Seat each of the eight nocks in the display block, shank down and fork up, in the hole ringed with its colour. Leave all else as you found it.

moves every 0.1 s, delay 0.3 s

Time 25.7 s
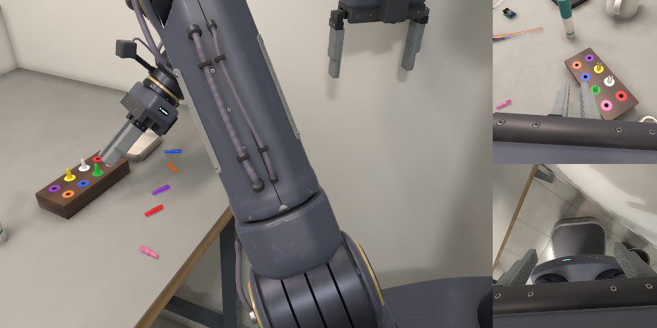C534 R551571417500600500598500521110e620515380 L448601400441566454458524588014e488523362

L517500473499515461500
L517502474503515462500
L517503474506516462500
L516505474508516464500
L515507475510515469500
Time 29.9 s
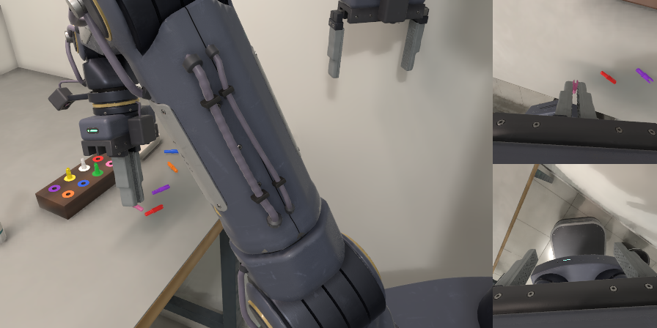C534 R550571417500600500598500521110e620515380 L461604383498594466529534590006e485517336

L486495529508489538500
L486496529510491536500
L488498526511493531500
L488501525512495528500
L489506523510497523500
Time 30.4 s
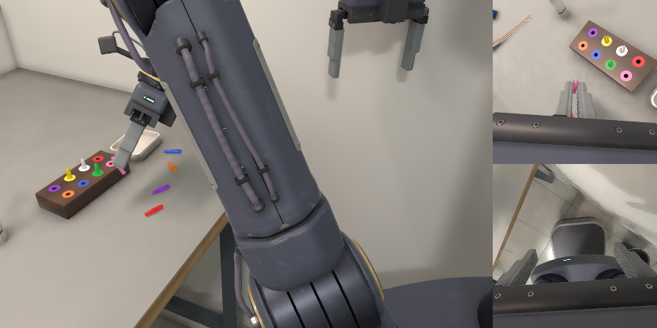C534 R550571417500600500598500521110e620515380 L453600400444576466482529594006e487519352

L491509520508498517500
L494511513505499510500
L496512506
L499508502
L500502500
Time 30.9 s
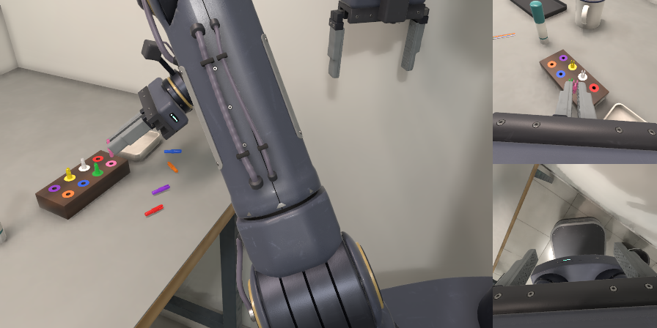C534 R551571417500600500598500521110e620515380 L447602413418551472468501595006e490525368

hold
hold
L501500499
L500503499
L500504499
L500503499
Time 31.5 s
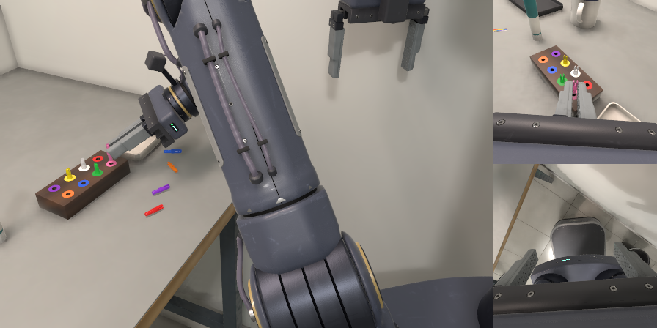C534 R551571417500600500598500521110e620515380 L446605414418550473468499595006e490526370

L501501499
L501501499
L501501500
L500502500
L500502499
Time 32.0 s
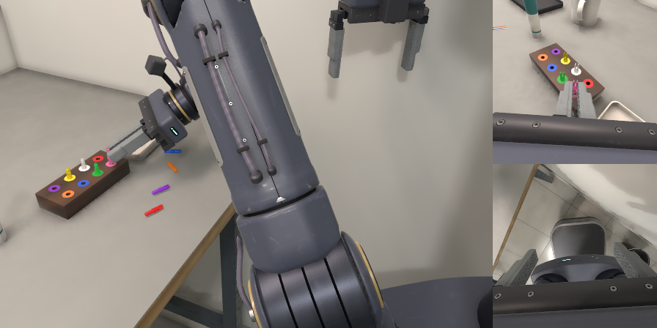C534 R551571417500600500598500521110e620515380 L446607414418550473468500595006e490527371

L501502499
L501502499
hold
hold
hold
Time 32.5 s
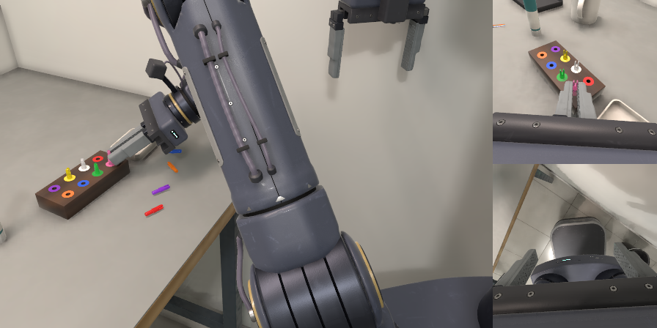C534 R551571417500600500598500521110e620515380 L446609414418550473468500595006e490527372

L501499500500500500510
L501499500500500500508
hold
hold
L500499499
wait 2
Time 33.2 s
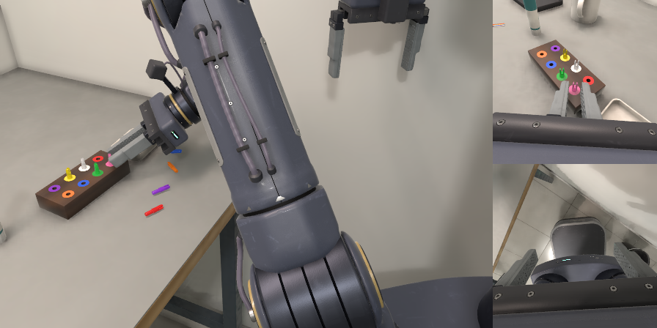C534 R551571417500600500598500521110e620515380 L446609414418550473468500595014e490527372

L501499499
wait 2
L505490502503499500500
L510481505508496501500
L512482506517491502500
L511487507526486503500
L511490508531482503500
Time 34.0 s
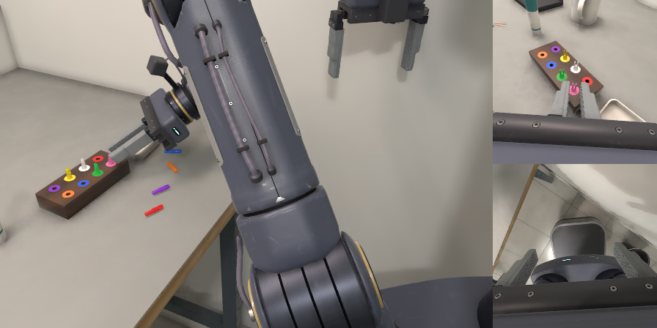C534 R550571417500600500598500521110e620515380 L448605415418551473466494594014e491526370

L511493507534479503505
L511495507536477503500
L511496507535476502500
L510497507534475501500
L510498507533474501500
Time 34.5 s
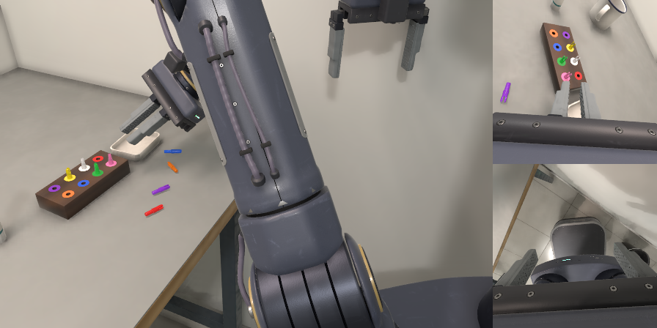C534 R551571417500600500598500521110e620515380 L454600420424561479440445558014e493523366

L509499507532474501500
L509500506532473500500
L509500507531472499500
L510501507530471499500
L510502507530471498500
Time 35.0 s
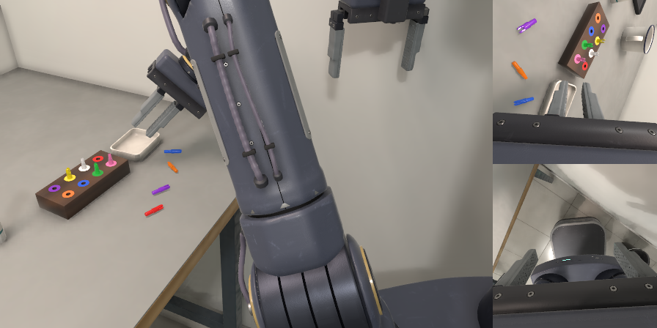C534 R551571417500600500598500521110e620515380 L459600424432572485430431482019e494521363

L509503506529470498500
L509504507528469497500
L510505508527470496500e498500499
L509506507524471496500
L508507506521474497500
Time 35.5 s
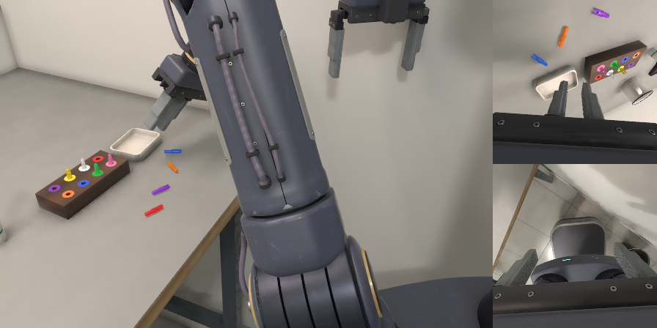C534 R551571417500600500598500521110e620515380 L464602428442581492459462417019e495520362

L508510506517479497500
L508513505513483497500
L505515503507490498500
L504514502503496499500
L502508500
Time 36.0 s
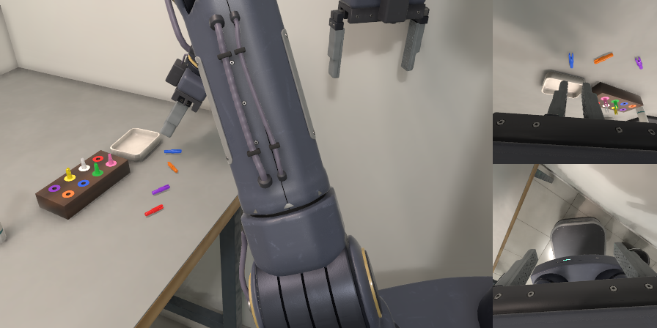C534 R551571417500600500598500521110e620515380 L468607432449586498501498400019e496520363

hold
L501500499
hold
L500500500
L500505500
L500511499
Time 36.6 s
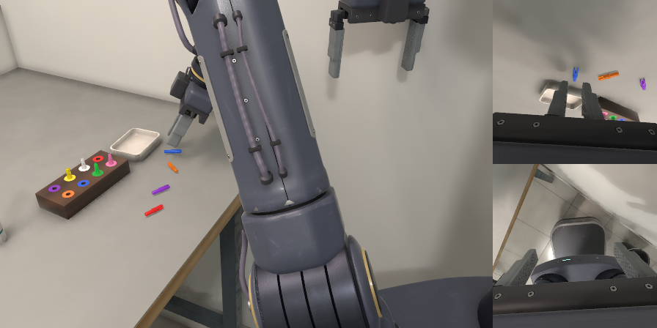C534 R551571417500600500598500521110e620515380 L469611433450587498504500400019e496521366

L500512499
L500509499
L500506499
hold
L501501500
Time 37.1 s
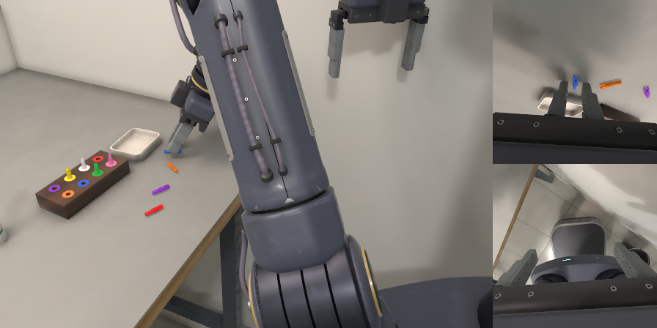C534 R551571417500600500598500521110e620515380 L469616433450587498504500400019e496522368

L501500500500501500480
hold
L501500499500500500500
hold
L500500500
hold
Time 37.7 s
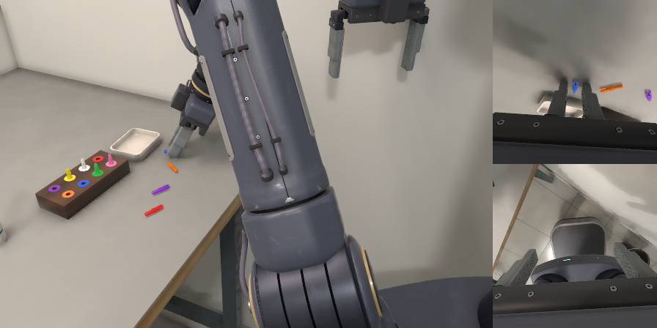C534 R551571417500600500598500521110e620515380 L469617433450587498503500400019e496523368

hold
hold
L498490496501499499500
L494480492503497497500
L489476487507490491500
L484477482510482485500
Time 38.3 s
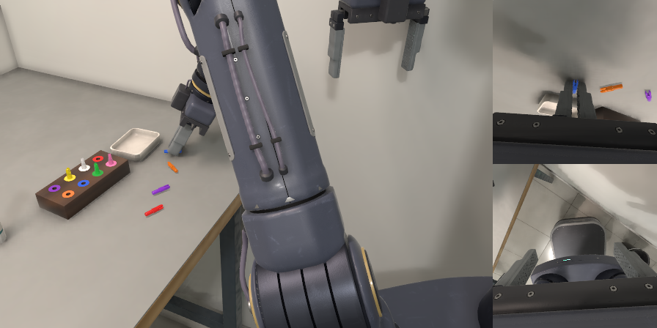C534 R551571417500600500598500521110e620515380 L469617433450587498504500400006e496522367

L482481479513476481500
L482484479515473479500
L482487480517471480500
L482489480518469482500
L484491481519470484500
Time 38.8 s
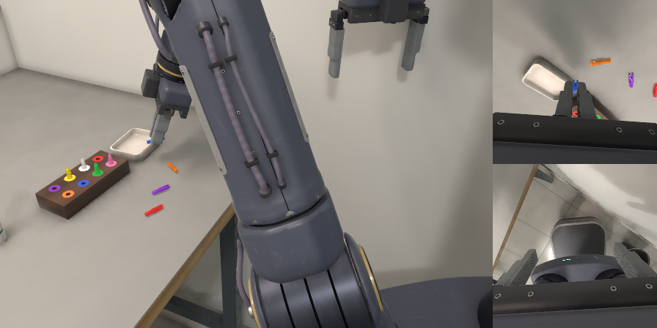C534 R551571417500600500598500521110e620515380 L462606425470595502530511405006e490518353

L485492482521471485500
L484494481525472485500
L485495482526475486500
L486496483526479487500
L488498485524482489500
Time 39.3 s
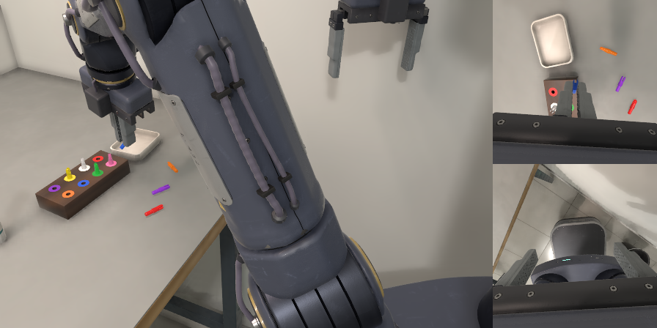C534 R550571417500600500598500521110e620515380 L451600414497595532584520449006e489515330

L490499488521487490500
L491500489520490491500
L491500490518492492500
L492501490517494492500
L492504490515496493500
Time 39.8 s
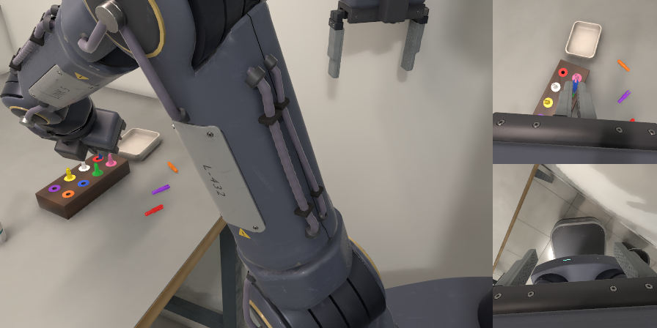C534 R550571417500600500598500521110e620515380 L444600406499572569599512489006e492514321

L491507490513497494500
L493510492507498497500
L496511494503499499500
L499507498
L500502499
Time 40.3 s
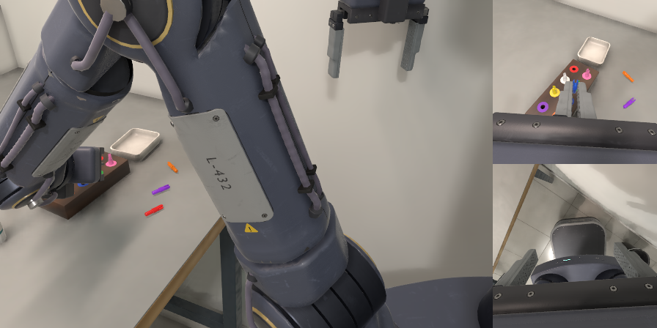C534 R550571417500600500598500521110e620515380 L439602401500552586600501500006e488515327

hold
hold
hold
hold
L502501500
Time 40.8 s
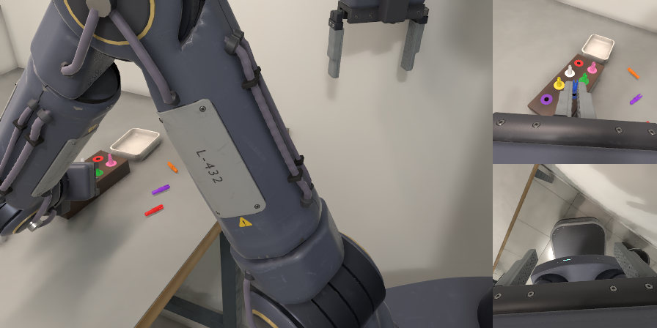C534 R550571417500600500598500521110e620515380 L437606400499550587600500501006e485517330

L502502500
L501502499
L501502499
hold
L501501499
L501501499
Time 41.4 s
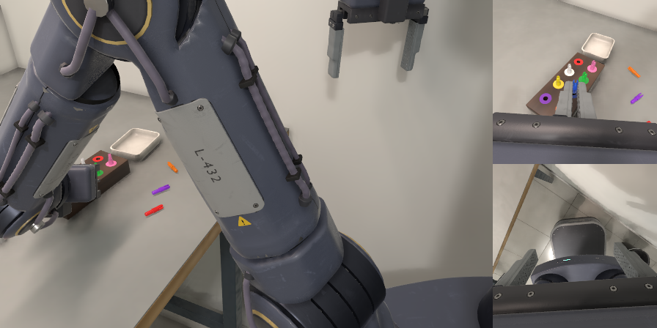C534 R550571417500600500598500521110e620515380 L438607400500550587600500500006e484517331

L501502499
L501502500
L501502499
hold
L501499499
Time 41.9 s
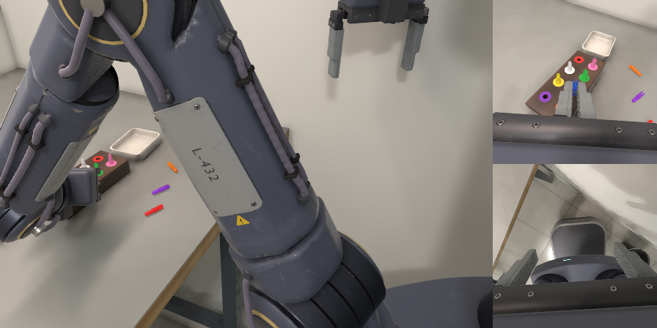C534 R550571417500600500598500521110e620515380 L438608400499550587600500501006e484517332

hold
hold
L501499500500500500510
L501499499500500500508
L501499499
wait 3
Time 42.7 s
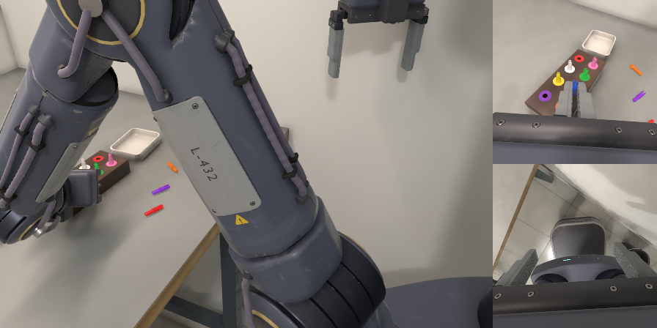C534 R550571417500600500598500521110e620515380 L438609400500550587600500500007e483518333

hold
hold
L503490497498500500500
L506483494495501500500
L510483493490502501500
L510488494484502502500
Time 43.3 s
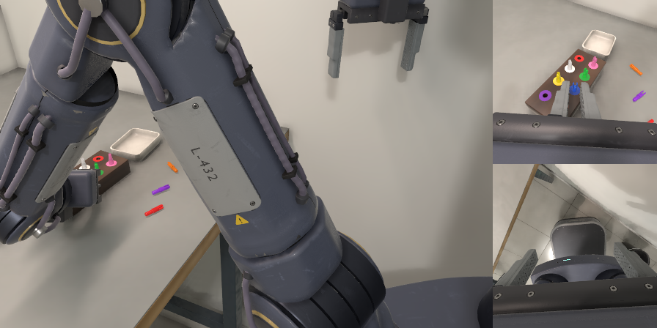C534 R550571417500600500598500521110e620515380 L438608400500550586600500500014e483518333

L510491496480503503500
L510493496479504503505
L511494495476507502500
L512495495473510502500
L515497494469514504500
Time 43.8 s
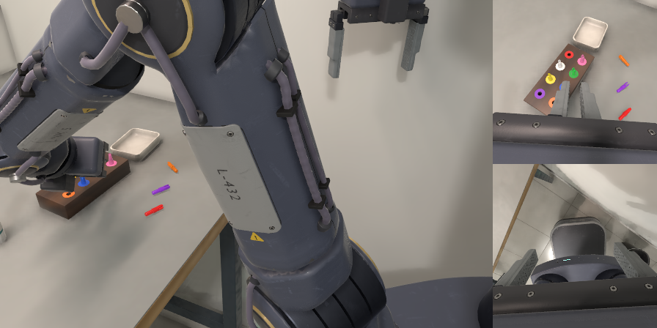C534 R550571417500600500598500521110e620515380 L443601397501574567600503495014e494514318

L517498493466517505500
L518499493466520507500
L519500493468523509500
L521502493472525512500
L522505494475525515500
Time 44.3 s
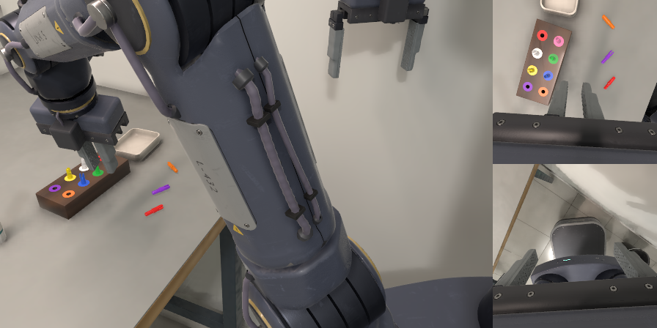C534 R550571417500600500598500521110e620515380 L451600394505599515594501465019e490515325

L522508494478522517500
L520510495482517516500
L518513495486513514500
L516517496490509511500
L511517497494504506500
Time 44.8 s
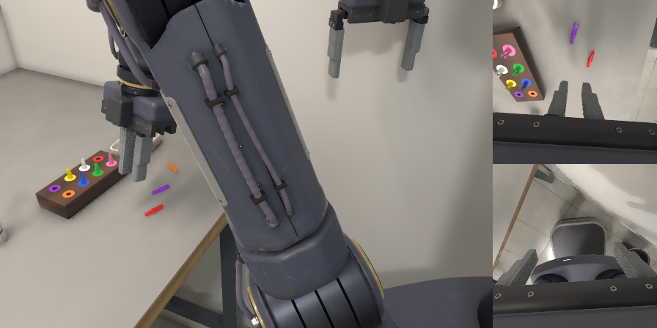C534 R551571417500600500598500521110e620515380 L462603391474593474571500430019e488515336

L507515498
L503508498
L501502499
hold
hold
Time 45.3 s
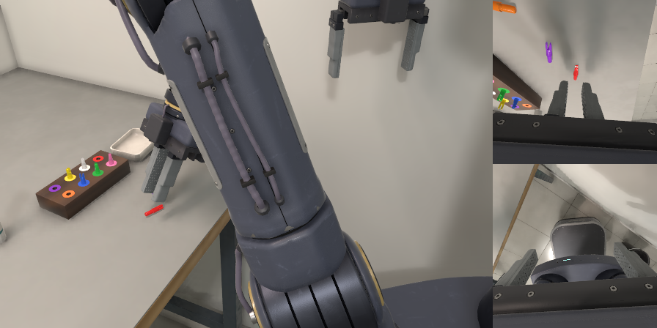C534 R550571417500600500598500521110e620515380 L467611390462586467565500424019e489517344

L500506499
L500512498
L500512498500501500500
L500509499
L500505499
L500503500
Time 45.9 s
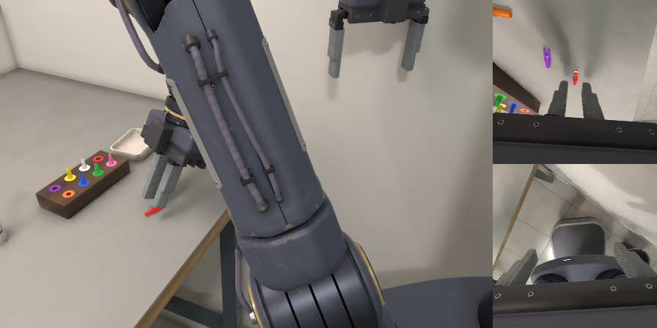C534 R550571417500600500598500521110e620515380 L466615390462587467565500424019e488517346

hold
hold
L501500499500500500480
hold
hold
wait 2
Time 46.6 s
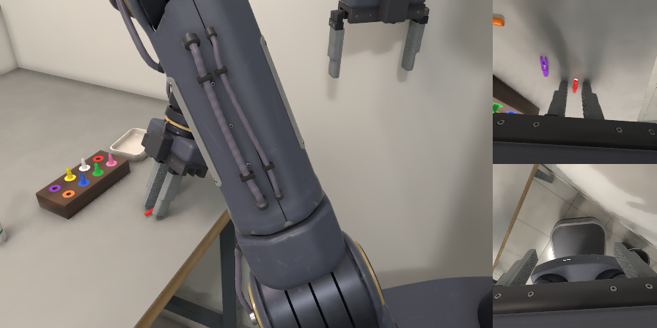C534 R551571417500600500598500521110e620515380 L466617390462587468565500424020e488518348

hold
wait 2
L498490502499503499500
L495480505496508498500
L493478507491517497500
L491482509486525495500
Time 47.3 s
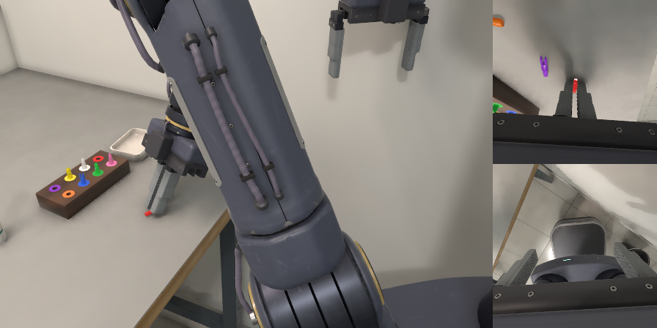C534 R551571417500600500598500521110e620515380 L466617390462587467564500423006e488517347

L490485510482531493500
L490488510480534492500
L490490510478535492500
L490490510478534491500
L490491510477534491500
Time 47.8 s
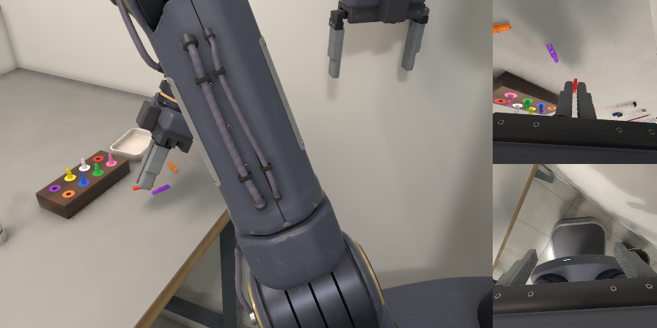C534 R550571417500600500598500521110e620515380 L461607395456583465525474407006e488518349

L490492510476533491500
L490494510474533490500
L491494510474532490500
L491494510473531490500
L490495509473530490500e494509513
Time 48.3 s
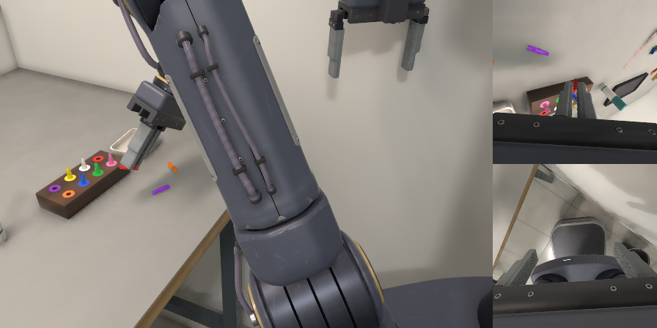C534 R551571417500600500598500521110e620515380 L456603401447576462468440426006e487520354

L490496509472529490500
L490496509472528489500
L491497510470528489500
L490498510470527489500
L490498511470526489500
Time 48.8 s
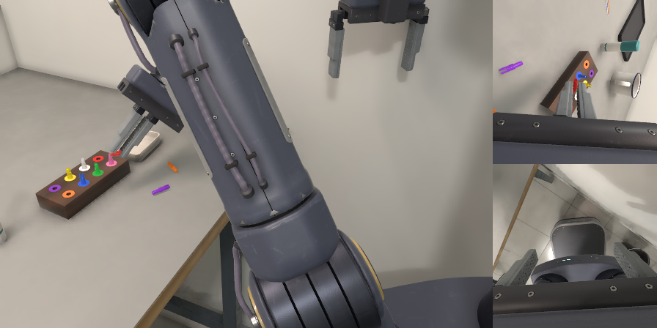C534 R550571417500600500598500521110e620515380 L450600406438567459429430493006e484524361

L490499510470525489500
L491501510472522489500
L491502509475519491500
L491504509478516492500
L492507508482513494500
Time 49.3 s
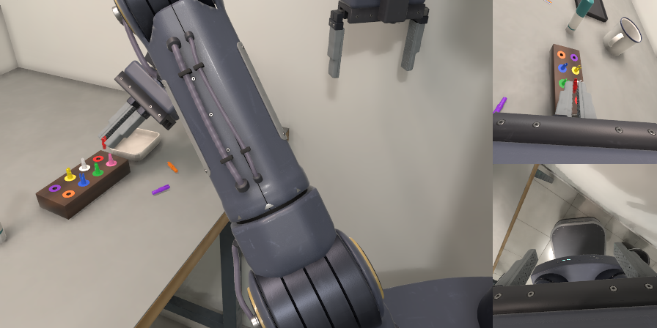C534 R550571417500600500598500521110e620515380 L444600413429556457434468568006e483530370

L494511506490507496500
L496513504496503499500
L498508502
L500502500
hold
